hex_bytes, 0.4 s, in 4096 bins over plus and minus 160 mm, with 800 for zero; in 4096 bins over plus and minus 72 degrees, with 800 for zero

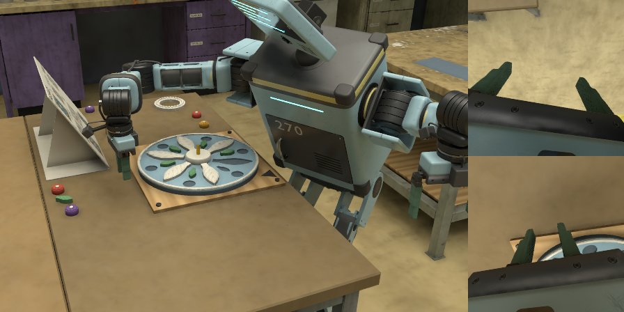R -300 746 1349, 1 100 0, -45 0 89, 39. L 423 593 929, 0 100 0, 99 0 12, 110. Base. Camera 835, 1 46 89, 100 -1 0

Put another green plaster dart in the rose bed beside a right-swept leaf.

C3E94F822806806983A62800800800800800800000800800800
